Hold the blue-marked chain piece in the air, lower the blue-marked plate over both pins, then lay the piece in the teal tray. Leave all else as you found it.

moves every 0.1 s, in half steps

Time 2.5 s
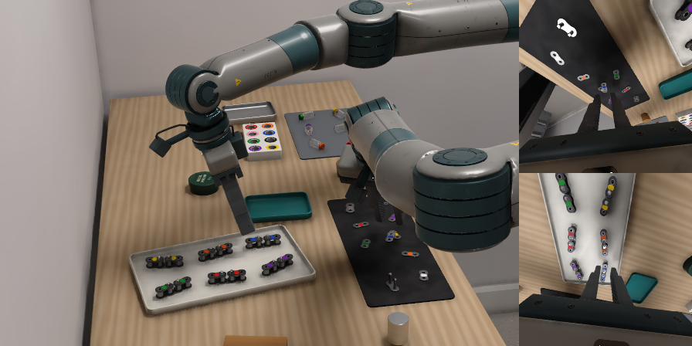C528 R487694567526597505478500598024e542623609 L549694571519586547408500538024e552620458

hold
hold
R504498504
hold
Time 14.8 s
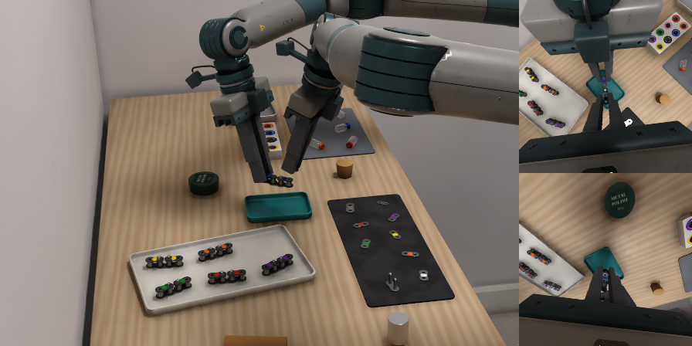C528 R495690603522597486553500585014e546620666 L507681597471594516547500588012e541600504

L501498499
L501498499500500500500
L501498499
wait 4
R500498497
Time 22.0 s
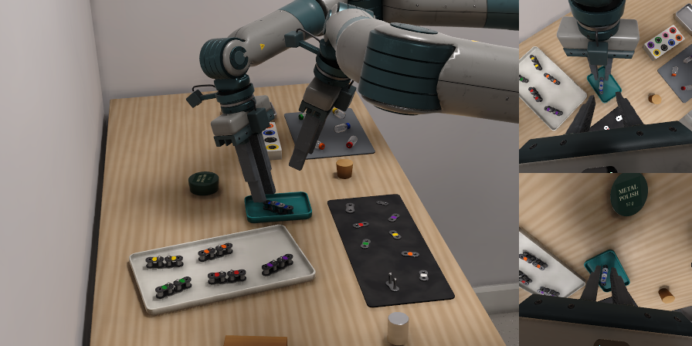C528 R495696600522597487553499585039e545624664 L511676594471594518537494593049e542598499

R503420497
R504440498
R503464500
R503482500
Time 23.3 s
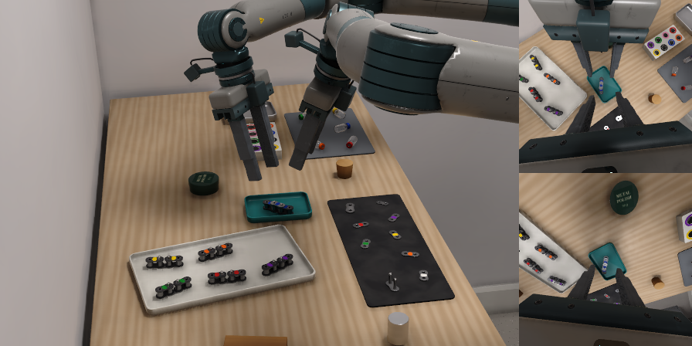C528 R495685600523597487553499585050e545618664 L511676594471594518537494593049e542598499

done
